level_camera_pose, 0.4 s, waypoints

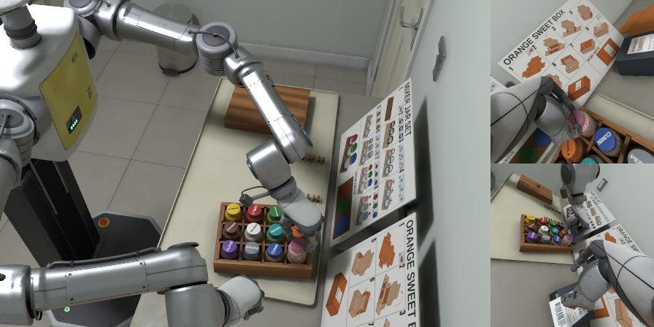R -16 905 392, -1 100 0, 70 1 72, 32, tips 13 17 134, 16 84 135, 7 47 80, -11 44 72. L 131 986 601, 2 100 -2, -81 3 59, 17, tips 15 -27 134, 17 -72 135, 7 -48 68, -11 -47 60. Base. Camera 1099, 0 76 65, 100 0 0
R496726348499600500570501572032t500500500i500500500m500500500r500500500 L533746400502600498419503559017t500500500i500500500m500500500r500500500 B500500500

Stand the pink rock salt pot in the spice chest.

R496726348499600500570500572031m500500499 L533754400503600497419504559002t502484496i502516495r500501500
